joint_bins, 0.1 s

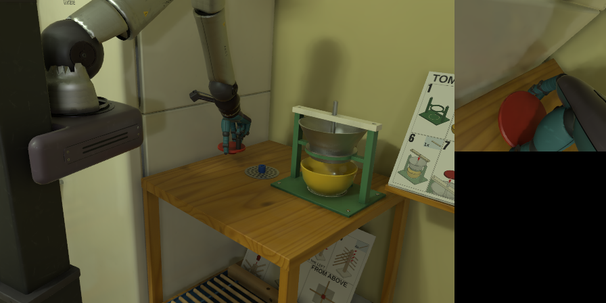R joints 18 59 14 95 -15 -9 -8, 624 -27 55, 1 0 -100, 99 16 1, 85, tips 15 -1 125, 23 99 126, 6 98 125, -10 42 57, -22 42 51. Torso joints 876. Base. Camera -482 -649 483, 82 47 -33, 50 -86 1

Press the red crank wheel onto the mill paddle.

132 125 131 129 126 131 128 185 128 128 128 128 128 128 128 128 128 128 128 128 128 128 128 128 128 128 128
